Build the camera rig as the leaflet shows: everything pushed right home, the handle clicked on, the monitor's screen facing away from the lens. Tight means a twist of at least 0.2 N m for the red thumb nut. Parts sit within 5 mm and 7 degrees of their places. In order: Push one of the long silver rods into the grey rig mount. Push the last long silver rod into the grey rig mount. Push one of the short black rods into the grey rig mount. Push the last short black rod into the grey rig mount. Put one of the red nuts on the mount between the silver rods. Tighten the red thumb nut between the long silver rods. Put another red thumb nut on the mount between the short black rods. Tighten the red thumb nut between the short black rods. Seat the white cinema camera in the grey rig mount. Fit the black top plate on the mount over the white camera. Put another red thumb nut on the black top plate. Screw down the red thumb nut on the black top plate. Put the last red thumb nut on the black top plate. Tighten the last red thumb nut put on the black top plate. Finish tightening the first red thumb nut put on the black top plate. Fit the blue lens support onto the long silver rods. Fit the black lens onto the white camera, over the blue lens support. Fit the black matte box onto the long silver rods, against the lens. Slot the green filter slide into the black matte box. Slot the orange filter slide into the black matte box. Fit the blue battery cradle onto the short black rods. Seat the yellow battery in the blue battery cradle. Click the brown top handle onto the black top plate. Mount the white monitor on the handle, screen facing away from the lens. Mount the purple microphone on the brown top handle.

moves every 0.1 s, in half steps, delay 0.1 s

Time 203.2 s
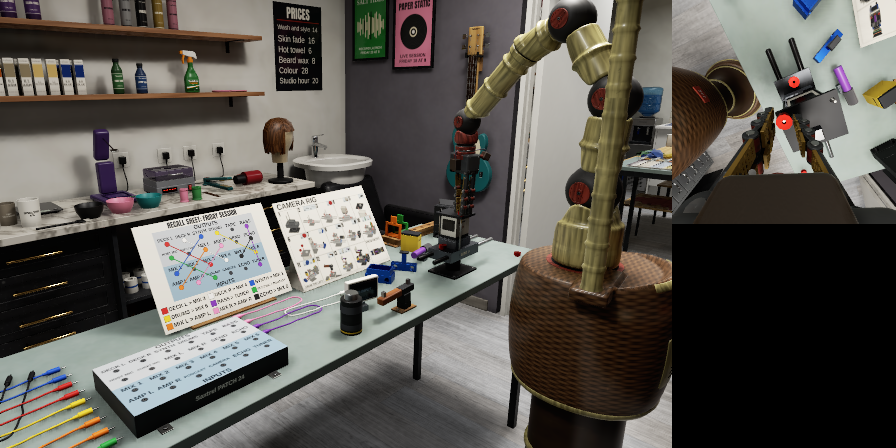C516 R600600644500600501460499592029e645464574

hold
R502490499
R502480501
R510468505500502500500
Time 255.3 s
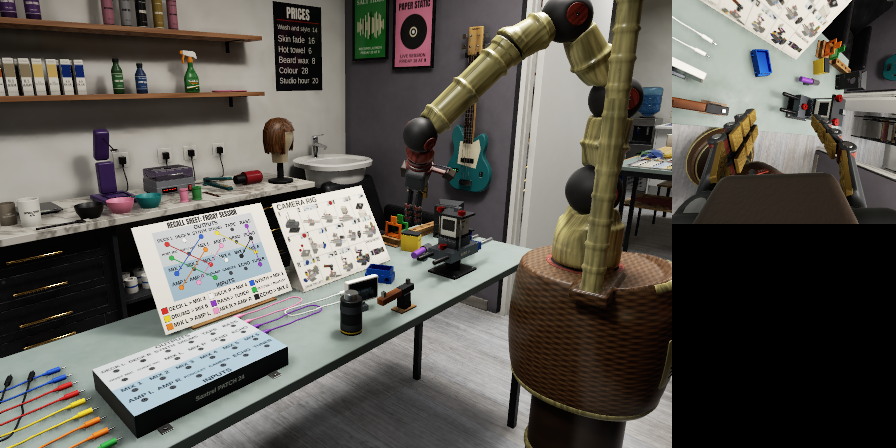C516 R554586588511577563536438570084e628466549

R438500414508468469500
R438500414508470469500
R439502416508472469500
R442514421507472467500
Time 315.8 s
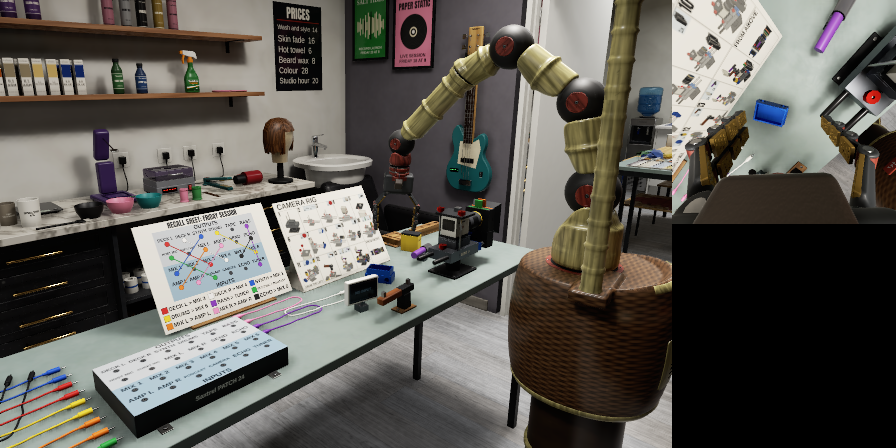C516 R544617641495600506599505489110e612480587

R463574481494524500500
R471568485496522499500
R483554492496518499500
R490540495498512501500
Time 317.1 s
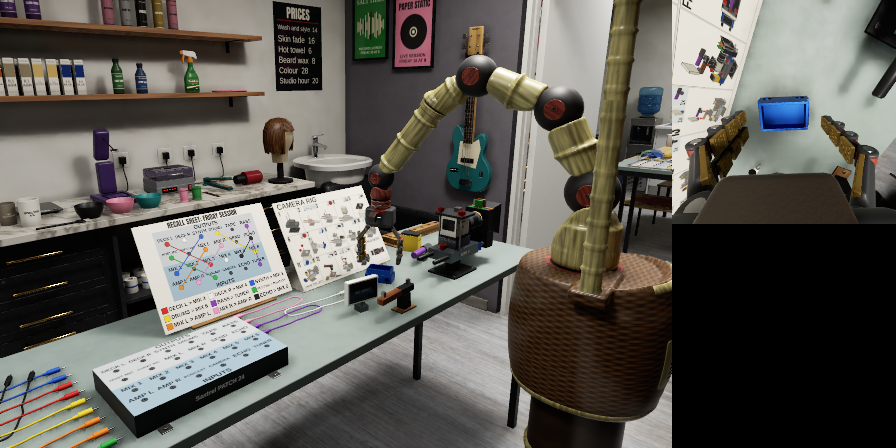C516 R533642636500600501593500464110e595496594

R505512503
R505528503
R503540503
R502542501
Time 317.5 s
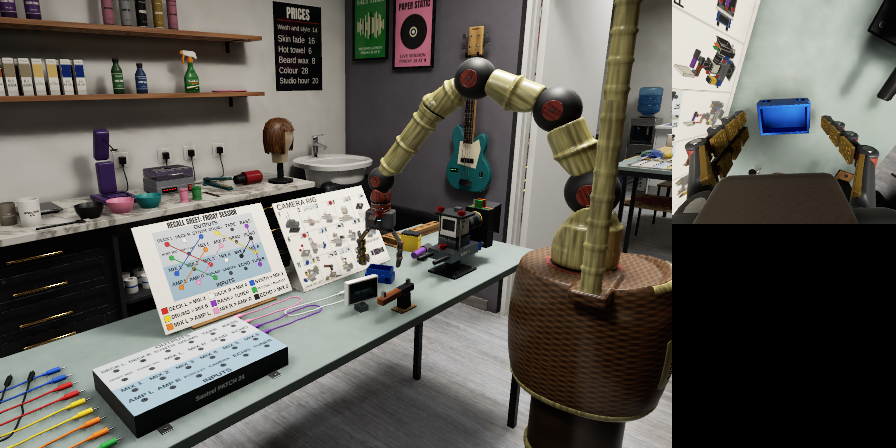C516 R534645637500600501593500463110e594498596

R502536499
R504522499
R504510499
hold
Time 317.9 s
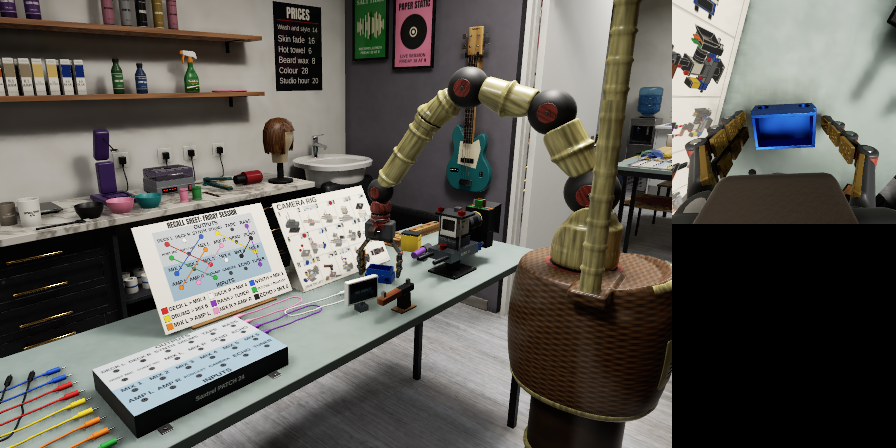C516 R534654637500600500593500463110e591504598

hold
R502496499500500500468
hold
hold
hold
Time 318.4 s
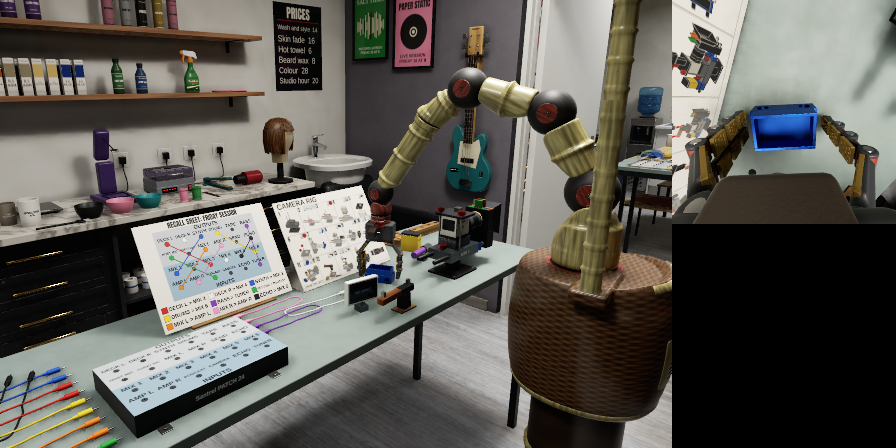C516 R534654636500600501593500463110e590504598

hold
hold
hold
hold
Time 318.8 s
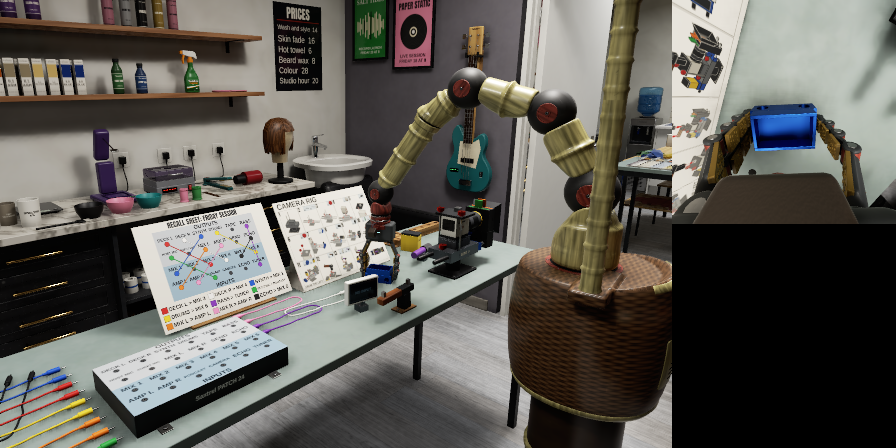C516 R534654636500600501593500463090e590504598

hold
hold
hold
hold
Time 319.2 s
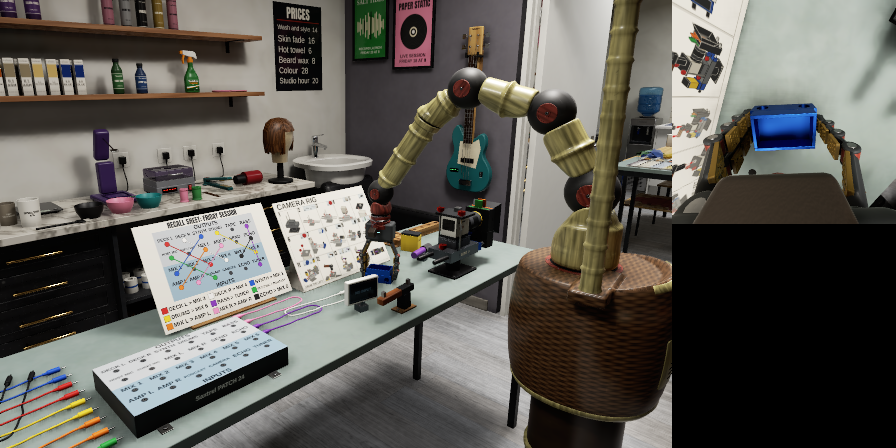C516 R534654636500600501593500463089e590504598

hold
hold
R505498503
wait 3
R502492499
R504484499
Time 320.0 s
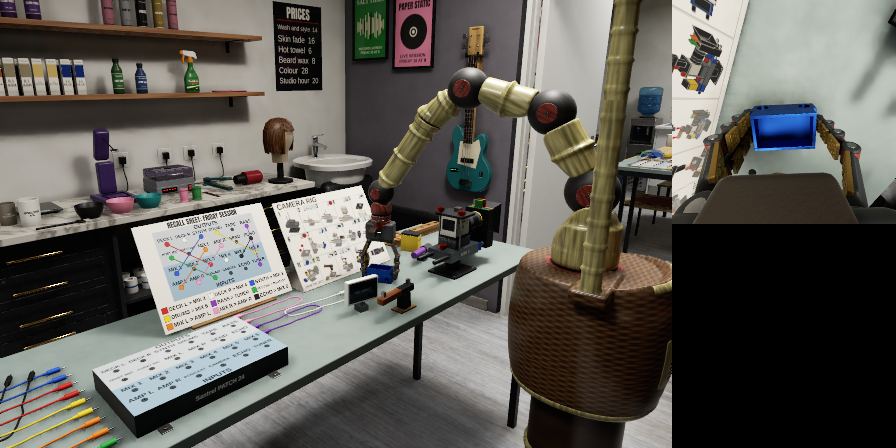C516 R534654637500600501593500463089e590504598

R512472492501504502500
R522464483501508502500
R539458470500516500500
R554456457499522498500
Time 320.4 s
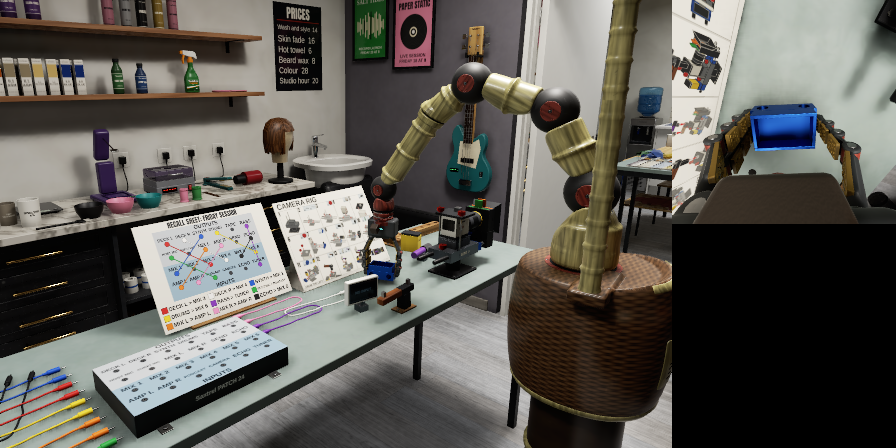C516 R536650635499600501592501461089e594499596

R568460447499528498500
R575466443500530500500
R574470452498530501500
R567476466498528499500
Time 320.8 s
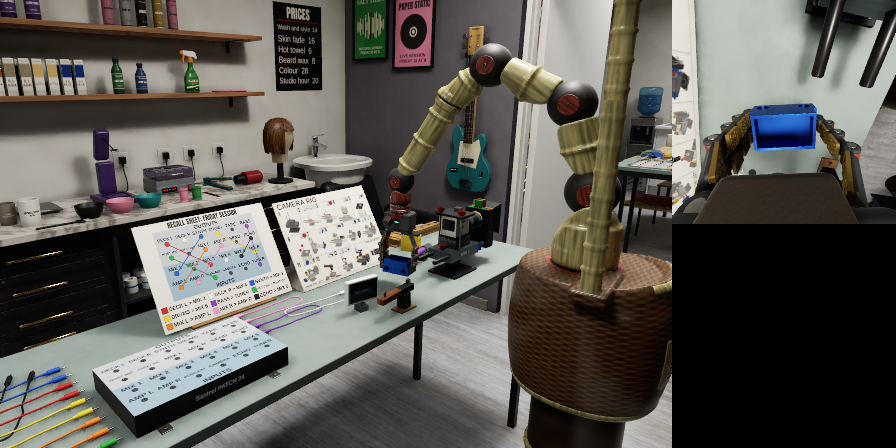C516 R549642624499600502582502443089e604488588

R552482485498522499500
R539490499499516498500
R527494507499512498500
R517496508
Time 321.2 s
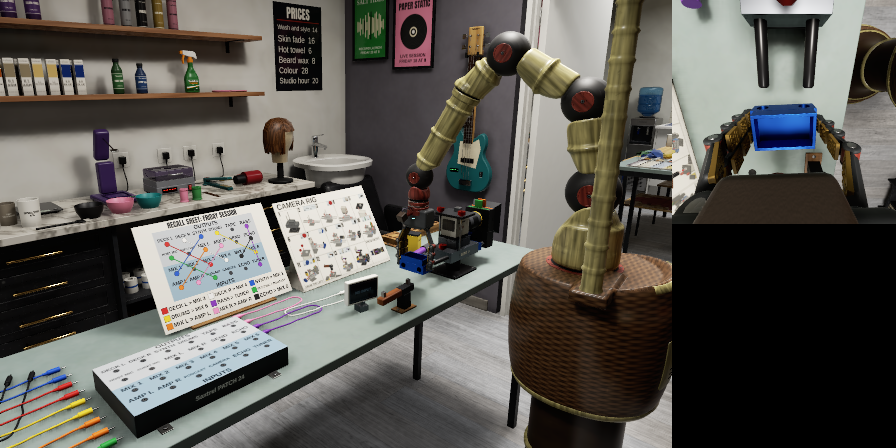C516 R561638620499600501571501430089e611483585

R510496505500502500500
hold
hold
hold
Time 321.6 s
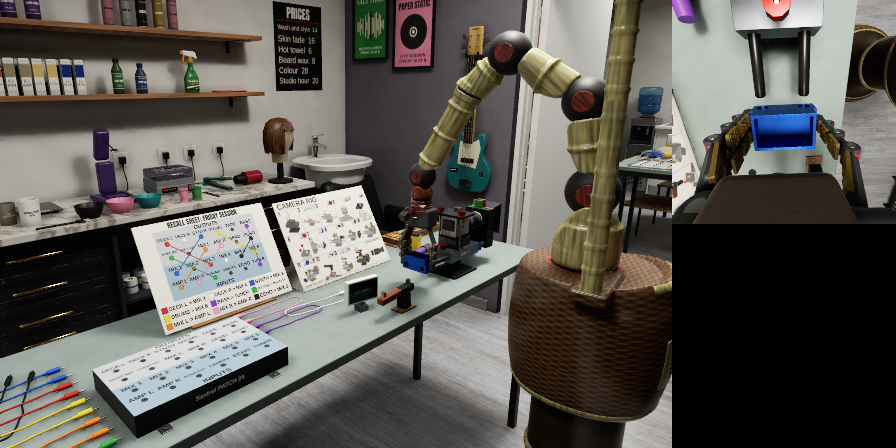C516 R563638621500600501569501428089e612482585

R502496501
R506494507
R509494510498500501500
R511496509
R510496507
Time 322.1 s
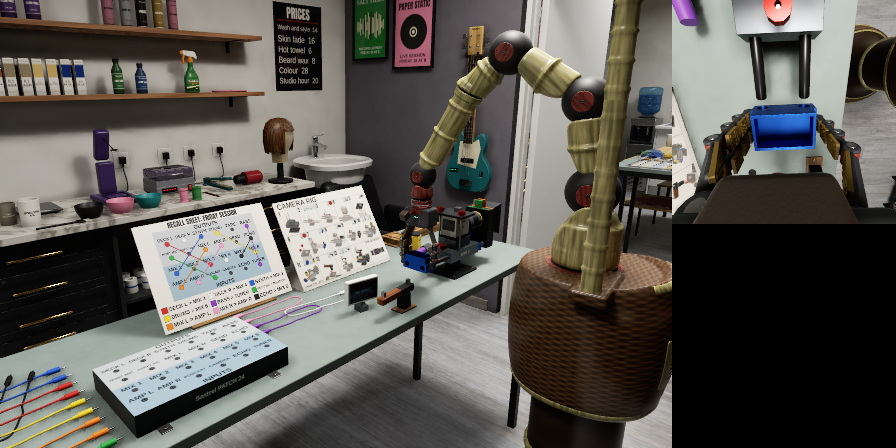C516 R564638622499600500569500428089e613482586

R510496507
R510496507
R512496507
R511496509
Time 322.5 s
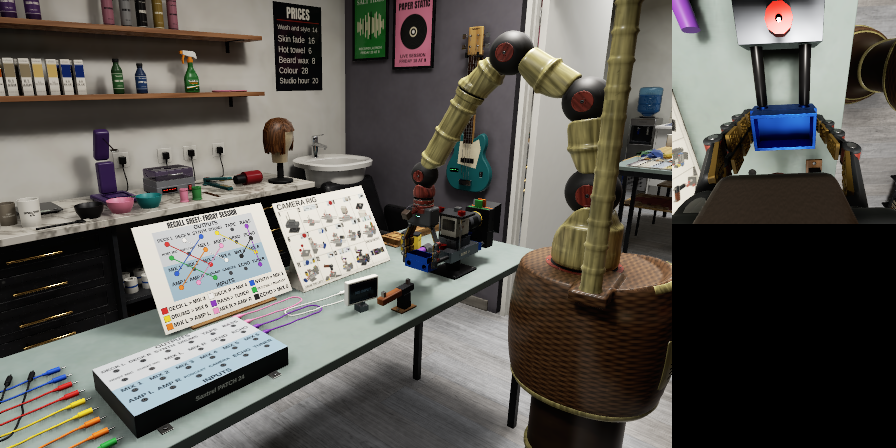C516 R565638624499600500569500428089e614482587

R511496509
R513496509
R513496509501500498500
hold
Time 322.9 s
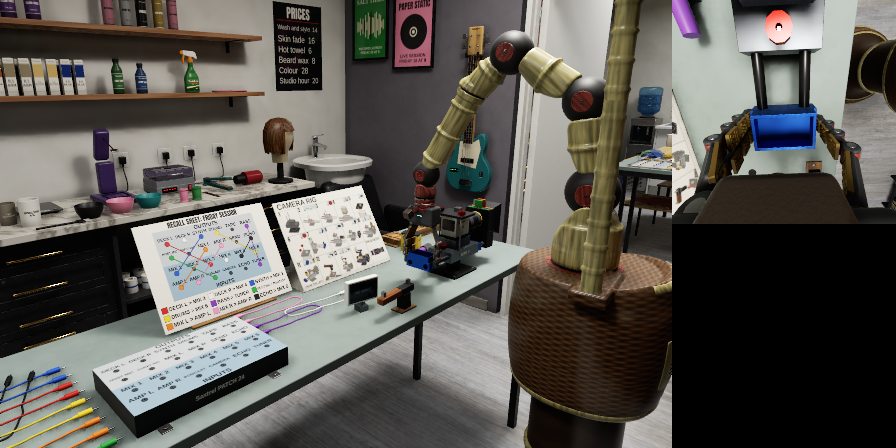C516 R567638625499600500569501427089e615482587

hold
R513496509
R518498513
R524498520
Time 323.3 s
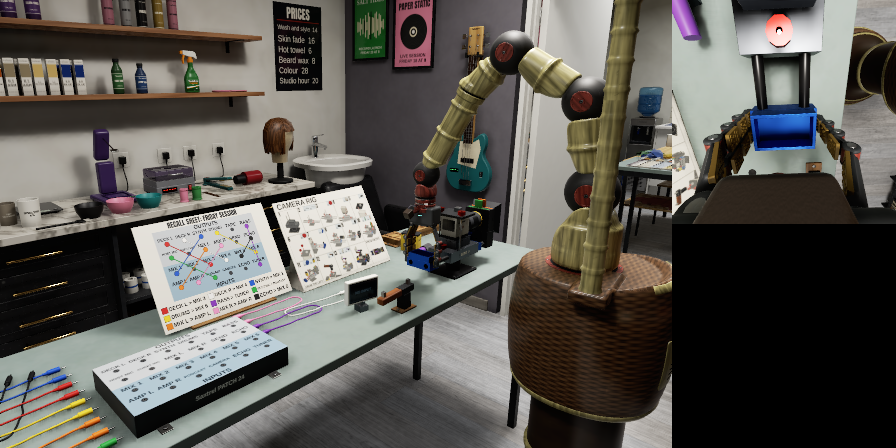C516 R567638626500600500569500427089e615482588

R530496527
R535496529
R535498529
R533498528
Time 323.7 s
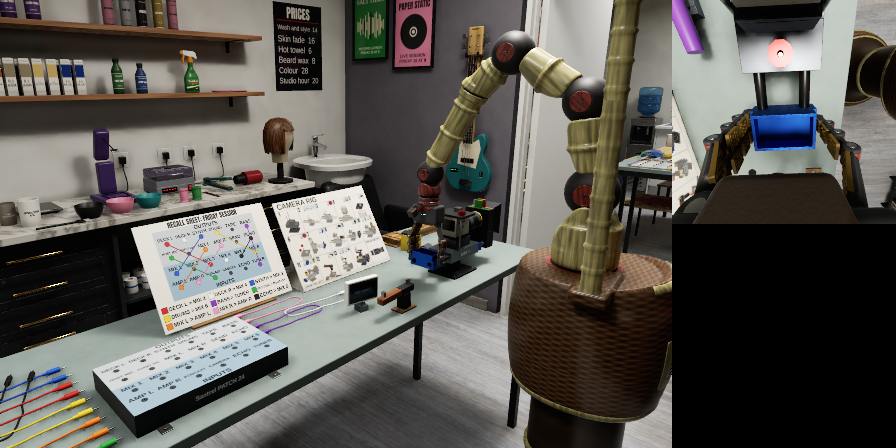C516 R571638630499600500569500427090e617482590

R533496528
R532496526
R530498525
R524498520
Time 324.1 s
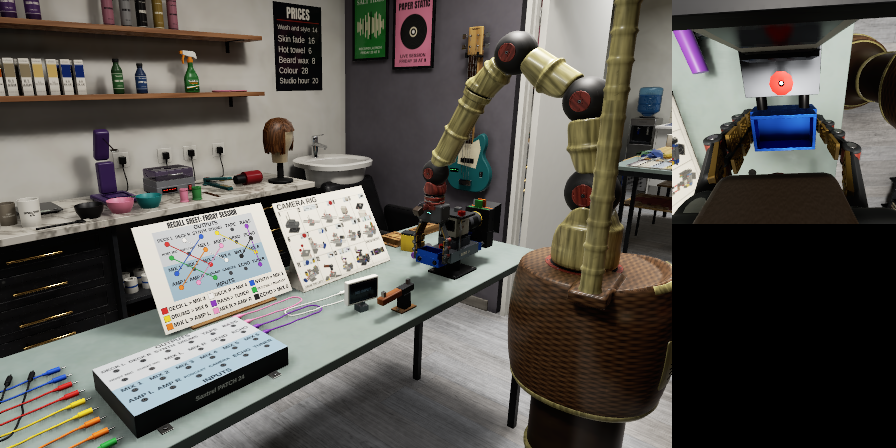C516 R576638634499600500568500427090e619482592

R521496517
R518496513
R516498512
R515498510
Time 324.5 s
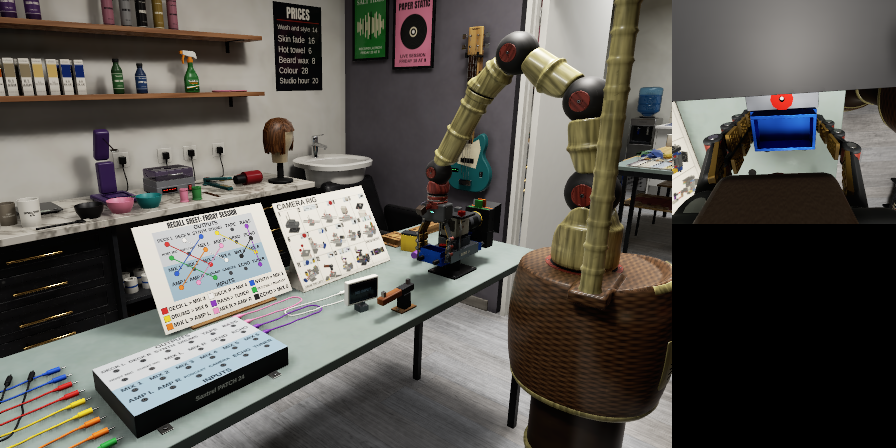C516 R579638637500600500568500426089e621482593

R513496511
hold
hold
R507496504502498499517
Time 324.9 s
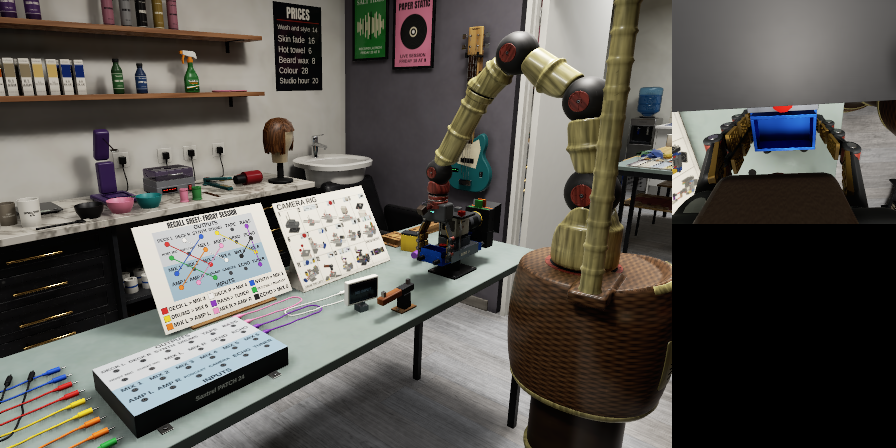C516 R579638637500600500568500427089e621482594

R502496499
hold
hold
hold
